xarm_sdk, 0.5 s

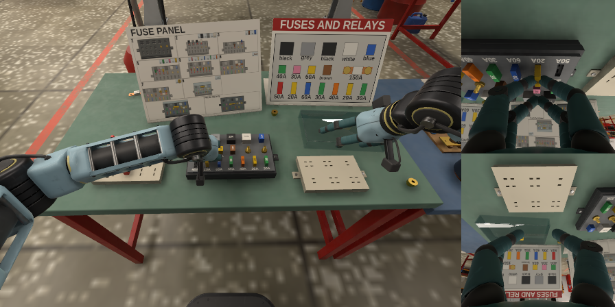R 474 -296 170, 50 1 -87, -2 100 0, 41, tips 18 -29 131, 19 29 131, -19 66 131, -19 -66 131. L 503 69 70, 51 -2 -86, -1 100 -2, 2, tips 19 8 129, 19 -10 130, -19 -5 130, -19 5 130. Base. Head 0 52. Camera 128 -1 542, 62 0 -78, 0 -100 0
right.set_servo_cartesian([473.8, -295.9, 169.6, 180.0, 30.1, -179.0])
right.set_gripper_position(313)
right.move_thumb(18.1, -28.8, 130.9)
right.move_index(18.6, 28.6, 130.9)
right.move_middle(-18.6, 66.1, 131.3)
right.move_ring(-18.6, -66.3, 131.3)
left.set_servo_cartesian([503.5, 69.2, 69.9, -178.5, 30.7, -178.8])
left.set_gripper_position(14)
left.move_thumb(18.9, 8.2, 129.5)
left.move_index(18.6, -9.9, 130.1)
left.move_middle(-18.6, -4.5, 130.3)
left.move_ring(-18.6, 4.6, 130.0)
base.move(0.0, 0.0, 0.0)
head.move(0.0, 51.5)

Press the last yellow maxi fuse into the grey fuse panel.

right.set_servo_cartesian([473.7, -295.9, 169.8, 180.0, 30.0, -179.0])
right.move_thumb(18.2, -29.6, 130.9)
right.move_index(18.6, 28.4, 130.7)
right.move_middle(-18.6, 66.3, 131.4)
right.move_ring(-18.6, -66.0, 131.4)
left.set_servo_cartesian([503.4, 69.0, 52.1, -178.6, 30.7, -178.8])
left.set_gripper_position(0)
left.move_thumb(18.8, -16.9, 114.3)
left.move_index(18.6, 28.5, 100.4)
left.move_middle(-18.6, 32.0, 98.6)
left.move_ring(-18.6, -30.8, 99.3)
base.move(-0.1, -0.1, 0.0)
